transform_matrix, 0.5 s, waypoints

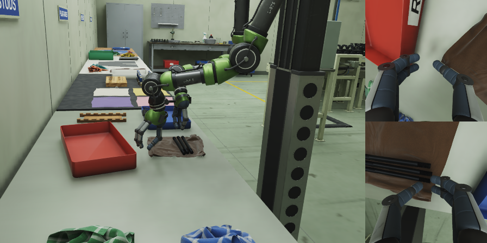R 365 -87 884, 2 9 -100, 24 -97 -9, 15, tips 0 -15 144, 12 17 146, -12 17 146. L 545 104 874, 38 18 -91, -82 -38 -42, 27, tips 0 23 146, 12 -21 146, -12 -22 147. Base. Camera 668 1257 1316, -22 -93 -29, -98 21 4
right matrix: 0.970 0.243 0.016 0.365 0.241 -0.966 0.094 -0.087 0.038 -0.087 -0.995 0.884; gripper: 0.015; thumb: 0.000 -0.015 0.144; index: 0.012 0.017 0.146; middle: -0.012 0.017 0.146
left matrix: 0.416 -0.825 0.383 0.545 -0.909 -0.376 0.178 0.104 -0.003 -0.423 -0.906 0.874; gripper: 0.027; thumb: 0.000 0.023 0.146; index: 0.012 -0.021 0.146; middle: -0.012 -0.022 0.147
base: 0.000 0.000 0.000

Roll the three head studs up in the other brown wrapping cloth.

right matrix: 0.838 0.531 0.126 0.361 0.544 -0.832 -0.112 -0.067 0.045 0.162 -0.986 0.895; thumb: 0.000 -0.018 0.146; index: 0.012 0.017 0.147; middle: -0.012 0.017 0.147
left matrix: 0.416 -0.825 0.383 0.541 -0.909 -0.375 0.179 0.105 -0.004 -0.423 -0.906 0.883; index: 0.012 -0.022 0.146; middle: -0.012 -0.021 0.146
